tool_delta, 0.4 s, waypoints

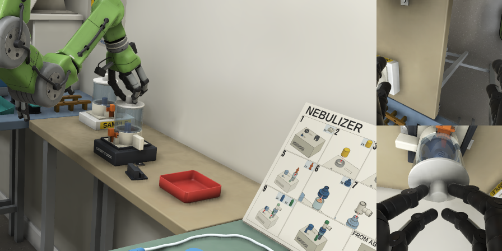R -115 402 1665, 29 89 34, -77 0 63, 22, tips 18 -20 146, 18 18 145, -18 10 146, -18 -10 146. L -360 457 1708, 36 90 23, -69 42 -59, 126, tips 18 74 147, 18 -74 147, -18 -74 147, -18 74 147. Base. Camera 579, 2 28 96, 100 -9 0

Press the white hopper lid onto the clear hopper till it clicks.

R477507449494503502520t500492501i500509502m500515501r500485500 L500500500500500500500i500500500m500500500 B500500500
